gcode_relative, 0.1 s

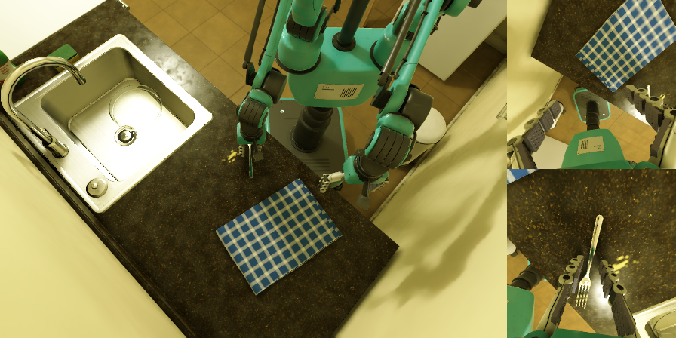R 400 -361 197, -1 0 -100, 2 -100 0, 32. L 597 -116 401, 0 0 -100, 0 -100 0, 116. Camera 857 -402 1220, -36 5 -93, 2 100 4

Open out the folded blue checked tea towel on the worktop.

T1 G91 G1 X0.0 Y-0.1 Z-2.5
